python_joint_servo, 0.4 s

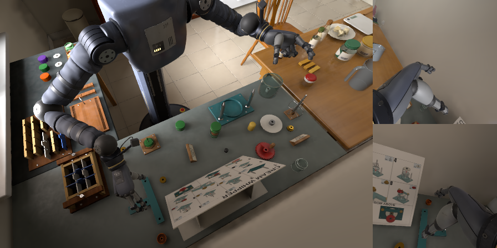R joints -15 59 4 121 24 -50 70, 499 -391 922, 36 22 -90, 85 -48 22, 96, tips 15 -12 123, 23 105 124, 6 106 125, -10 40 66, -21 39 60. L joints 12 51 -3 142 9 -67 123, 526 274 1188, 82 -52 -22, -56 -82 -13, 96, tips 15 12 123, 23 -105 124, 6 -106 125, -10 -40 69, -21 -38 63. Torso joints 725. Base. Camera 725 -329 1655, -42 29 -86, 62 79 -4
right.servo_j([-0.269, 1.030, 0.069, 2.108, 0.417, -0.875, 1.221])
right.gripper.move(0.096)
right.move_thumb(0.015, -0.012, 0.123)
right.move_index(0.023, 0.105, 0.124)
right.move_middle(0.006, 0.106, 0.125)
right.move_ring(-0.010, 0.040, 0.066)
right.move_little(-0.021, 0.039, 0.060)
left.servo_j([0.212, 0.891, -0.052, 2.478, 0.153, -1.167, 2.141])
left.gripper.move(0.096)
left.move_thumb(0.015, 0.012, 0.123)
left.move_index(0.023, -0.105, 0.124)
left.move_middle(0.006, -0.106, 0.125)
left.move_ring(-0.010, -0.040, 0.069)
left.move_little(-0.021, -0.038, 0.063)
torso.move(0.725)
base.move(0.000, 0.000, 0.000)

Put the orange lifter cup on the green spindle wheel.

right.servo_j([0.034, 1.125, -0.230, 1.856, 0.654, -0.728, 0.925])
right.gripper.move(0.071)
right.move_thumb(0.015, 0.004, 0.124)
right.move_index(0.024, 0.090, 0.126)
right.move_middle(0.006, 0.090, 0.125)
right.move_little(-0.021, 0.038, 0.060)
left.servo_j([0.234, 0.868, -0.172, 2.401, 0.128, -1.189, 2.080])
left.gripper.move(0.067)
left.move_thumb(0.015, -0.005, 0.124)
left.move_index(0.024, -0.088, 0.126)
left.move_middle(0.006, -0.087, 0.125)
left.move_ring(-0.010, -0.041, 0.066)
left.move_little(-0.021, -0.039, 0.060)
